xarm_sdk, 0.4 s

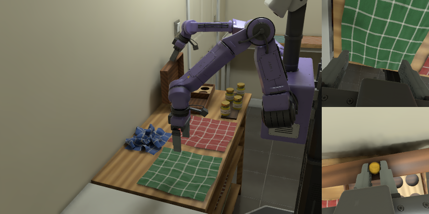R 685 -374 1069, 50 3 -86, 6 -100 0, 20. L 407 319 974, 0 0 -100, 0 -100 0, 94. Base. Camera 63 1287 1642, 36 -82 -45, -93 -37 -7
right.set_servo_cartesian([685.4, -374.2, 1069.4, 179.9, -30.3, 3.4])
right.set_gripper_position(178)
left.set_servo_cartesian([407.0, 319.2, 973.6, -179.9, 0.0, 0.0])
left.set_gripper_position(850)
base.move(0.0, 0.0, 0.0)

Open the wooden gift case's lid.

right.set_servo_cartesian([687.9, -374.8, 1068.8, 179.9, -30.8, 3.5])
right.set_gripper_position(121)
left.set_servo_cartesian([406.4, 319.6, 973.6, -180.0, 0.0, 0.0])
base.move(-0.1, 0.0, 0.0)
